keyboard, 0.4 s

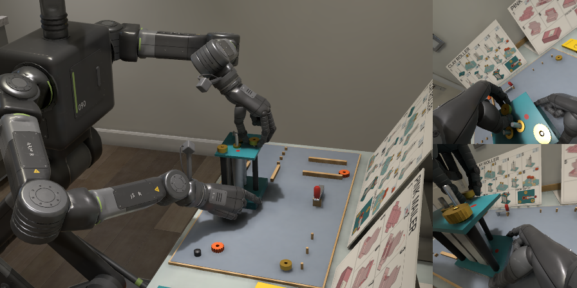R 7 795 1272, 24 64 73, 95 0 -31, 66, tips 16 -8 124, 16 102 125, 6 45 63, -10 43 56, -22 42 51. L 53 652 1310, 0 100 -1, -95 0 32, 20, tips 14 -30 124, 24 -64 125, 6 -65 125, -10 -41 66, -21 -39 59. Base. Camera 821, -3 45 89, 100 6 0

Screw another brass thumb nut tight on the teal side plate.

R> w1 x15 thumb 1 -2 0 L> d1 f1 w1 e43 x17 thumb 0 -7 -3 index -1 5 -1 middle 0 3 -2 ring 0 0 -4 little 1 0 -3
